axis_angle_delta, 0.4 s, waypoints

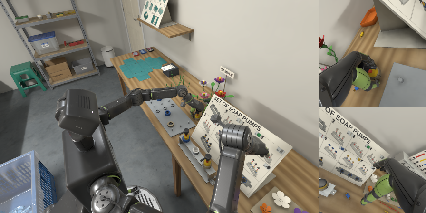R 530 -310 269, 0 0 -100, 100 0 0, 96, tips 15 -12 123, 21 106 124, 4 106 125, -13 107 122, -28 104 102. L 675 154 15, 0 -1 -100, -76 65 0, 37, tips 15 -21 125, 24 -73 126, 6 -73 125, -10 -43 56, -22 -41 51. Base. Camera 134 -522 849, 29 71 -65, 89 -45 -9

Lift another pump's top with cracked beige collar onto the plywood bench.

right position: 0.0 0.0 0.0
left position: 0.0 0.0 3.7; gripper: 5.3; thumb: 0.0 0.8 0.0; index: 0.0 -0.7 0.0; middle: 0.0 -0.8 0.0; ring: 0.0 0.2 0.6; little: 0.1 0.2 0.5
base: 0.0 0.0 0.0
